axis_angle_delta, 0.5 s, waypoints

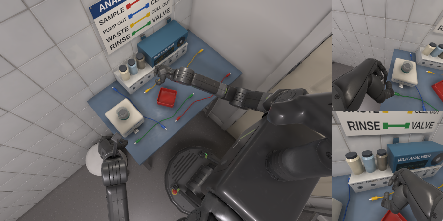R 554 -142 99, 34 46 -82, 81 -59 0, 10, tips 17 29 106, 18 64 107, 6 44 75, -10 40 66, -22 39 60. L 420 205 198, 12 -59 -80, -89 -42 17, 9, tips 17 -30 106, 18 -64 108, 6 -44 75, -10 -40 67, -22 -39 60. Base. Camera 160 215 958, 25 -28 -93, -74 -67 1

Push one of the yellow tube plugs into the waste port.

right position: 0.9 1.3 -6.2; rotation: -0.84 0.54 0.01 5.5; gripper: 1.0; thumb: 0.0 -0.1 0.0; index: 0.0 0.0 0.0; middle: 0.0 0.1 0.0; ring: -0.1 0.0 0.0; little: 0.0 0.0 0.0
left position: 0.0 0.1 0.0; rotation: -0.68 -0.73 -0.03 0.1; gripper: 0.9; thumb: 0.0 0.1 0.0; index: -0.1 -0.1 0.0; middle: 0.0 0.0 0.0; ring: 0.0 0.0 0.0; little: 0.1 0.0 -0.1
base: 0.0 0.0 0.0
